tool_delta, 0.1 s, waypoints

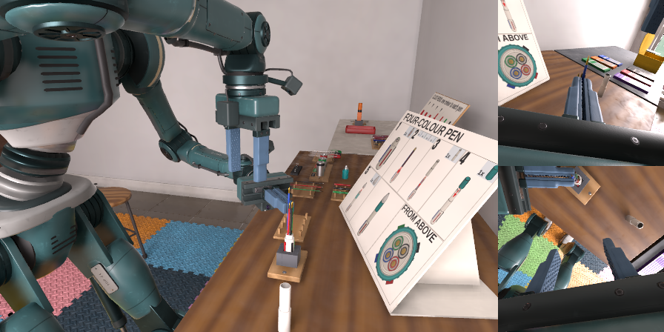R -5 167 554, 1 100 0, 60 0 -80, 60. L 69 257 610, 38 4 -92, -93 0 -38, 2. Base. Camera 377, 0 28 96, 100 1 0

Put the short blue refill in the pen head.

R500500500500500501500 L487501503500500500498 B500500500
